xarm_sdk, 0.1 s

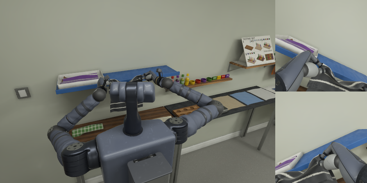R 578 -250 1361, 56 77 -31, 82 -48 31, 0, tips 15 39 125, 16 52 126, 7 45 63, -10 43 56, -22 42 51. L 580 -39 1362, 54 -78 -31, -84 -46 -30, 0, tips 15 -40 126, 16 -53 126, 7 -45 63, -10 -43 56, -22 -42 51. Base. Camera -455 174 1816, 83 -32 -45, -37 -93 -1
right.set_servo_cartesian([577.9, -249.6, 1360.7, 135.4, -64.1, 101.5])
right.set_gripper_position(0)
right.move_thumb(15.0, 39.0, 125.5)
right.move_index(16.4, 52.5, 125.8)
right.move_middle(6.6, 45.1, 62.9)
right.move_ring(-9.7, 42.7, 56.1)
right.move_little(-21.7, 41.6, 51.2)
left.set_servo_cartesian([580.4, -38.9, 1361.9, -136.4, -64.4, -102.0])
left.set_gripper_position(0)
left.move_thumb(15.1, -40.1, 126.0)
left.move_index(16.5, -53.1, 126.0)
left.move_middle(6.7, -44.7, 62.6)
left.move_ring(-9.8, -42.8, 55.6)
left.move_little(-21.8, -41.5, 51.0)
base.move(0.0, 0.0, 0.0)

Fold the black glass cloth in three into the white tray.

right.set_servo_cartesian([578.2, -249.9, 1379.3, 135.4, -64.1, 101.5])
right.move_thumb(15.8, 51.2, 121.6)
right.move_index(18.2, 40.6, 122.2)
right.move_middle(6.6, 44.6, 63.2)
right.move_ring(-10.2, 42.3, 56.1)
right.move_little(-21.3, 41.7, 51.3)
left.set_servo_cartesian([579.9, -38.3, 1380.8, -136.3, -64.5, -102.1])
left.move_thumb(16.1, -54.2, 121.8)
left.move_index(18.4, -41.0, 122.4)
left.move_middle(6.7, -44.8, 63.0)
left.move_ring(-10.8, -42.6, 55.7)
left.move_little(-21.4, -41.5, 51.1)
